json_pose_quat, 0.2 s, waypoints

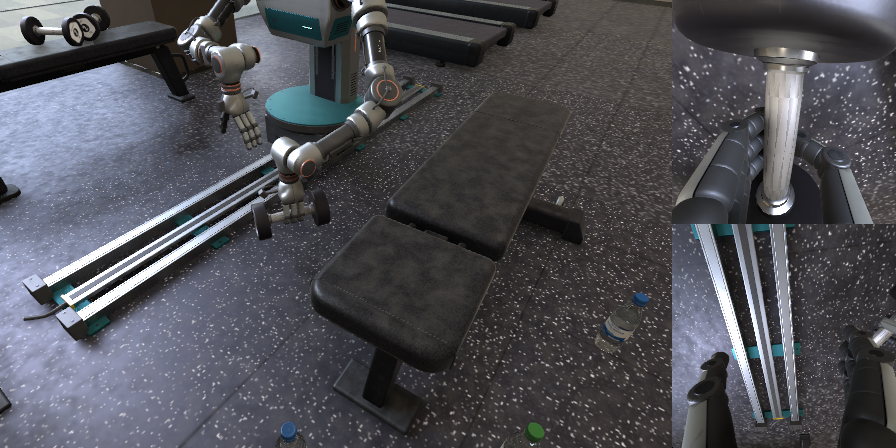R 522 106 331, 0 0 -100, 0 100 0, 126, tips 0 -75 145, 23 74 147, 0 74 147, -23 74 147. L 562 368 146, -1 0 -100, -54 -84 1, 0, tips 0 6 143, 23 -5 147, 0 -7 147, -23 -4 145. Base. Camera 1271 1071 935, -62 -46 -63, -61 79 2
{"right": {"position": [0.522, 0.106, 0.331], "rotation": [0.002, 0.000, -1.000, 0.002], "gripper": 0.126, "thumb": [0.000, -0.075, 0.145], "index": [0.023, 0.074, 0.147], "middle": [0.000, 0.074, 0.147], "ring": [-0.023, 0.074, 0.147]}, "left": {"position": [0.562, 0.368, 0.146], "rotation": [0.002, 0.960, -0.281, -0.003], "gripper": 0.000, "thumb": [0.000, 0.006, 0.143], "index": [0.023, -0.005, 0.147], "middle": [0.000, -0.007, 0.147], "ring": [-0.023, -0.004, 0.145]}, "base": [0.000, 0.000, 0.000]}

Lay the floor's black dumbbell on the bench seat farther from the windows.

{"right": {"position": [0.521, 0.105, 0.333], "rotation": [0.000, 0.000, -1.000, 0.000]}, "left": {"position": [0.563, 0.368, 0.160], "rotation": [-0.001, 0.960, -0.280, 0.002], "thumb": [0.000, -0.019, 0.127], "index": [0.023, 0.011, 0.138], "middle": [0.000, 0.008, 0.138], "ring": [-0.023, 0.008, 0.139]}, "base": [0.063, 0.001, 0.000]}
